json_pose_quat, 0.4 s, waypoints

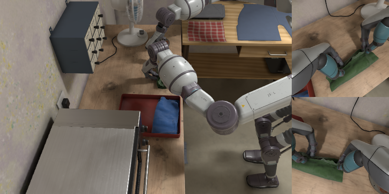R 774 -227 861, -34 28 -90, 92 -7 -38, 0, tips 20 50 154, 27 65 155, 6 60 154. L 766 -87 861, -44 -21 -87, -90 15 42, 15, tips 22 -40 153, 30 -74 155, 6 -76 155. Base. Camera 700 984 1855, 9 -67 -74, -100 -9 -4
{"right": {"position": [0.774, -0.227, 0.861], "rotation": [0.224, -0.729, -0.646, 0.038], "gripper": 0.000, "thumb": [0.020, 0.050, 0.154], "index": [0.027, 0.065, 0.155], "middle": [0.006, 0.060, 0.154]}, "left": {"position": [0.766, -0.087, 0.861], "rotation": [0.240, 0.648, -0.719, -0.073], "gripper": 0.015, "thumb": [0.022, -0.040, 0.153], "index": [0.030, -0.074, 0.155], "middle": [0.006, -0.076, 0.155]}, "base": [0.000, 0.000, 0.000]}

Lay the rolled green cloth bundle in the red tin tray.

{"right": {"thumb": [0.024, 0.074, 0.144], "index": [0.028, 0.046, 0.148], "middle": [0.007, 0.054, 0.151]}, "left": {"position": [0.762, -0.086, 0.862], "rotation": [0.234, 0.648, -0.722, -0.066], "gripper": 0.000, "thumb": [0.021, -0.048, 0.153], "index": [0.030, -0.064, 0.155], "middle": [0.006, -0.067, 0.155]}}
